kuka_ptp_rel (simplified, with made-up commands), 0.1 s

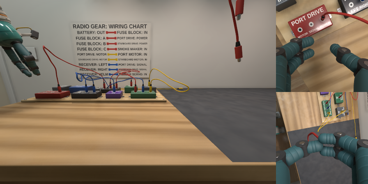R joints 154 74 -67 91 123 -105 69, 425 -155 441, 30 29 -91, 95 -13 28, 0, tips 0 -7 129, 12 3 130, -12 3 131. L joints 107 99 -75 98 -71 73 -95, 540 388 126, 27 -19 -94, -48 -88 5, 26, tips 0 22 146, 12 -21 147, -12 -21 147. Torso joints 396. Base. Head 0 13. Camera 191 -1 125, 98 0 -22, 0 -100 0

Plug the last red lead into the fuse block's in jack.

R: PTP_REL {A1 -0.03, A2 -0.09, A3 -0.03, A4 -0.08, A5 -0.04, A6 0.02, A7 -0.03}
L: PTP_REL {A1 -0.03, A2 -0.06, A3 -0.02, A4 -0.13, A5 0.02, A6 -0.01, A7 -0.08}
L: GRIP(26.2)
SET_base({forward 0.6, left 8.6, turn_left 0.00})
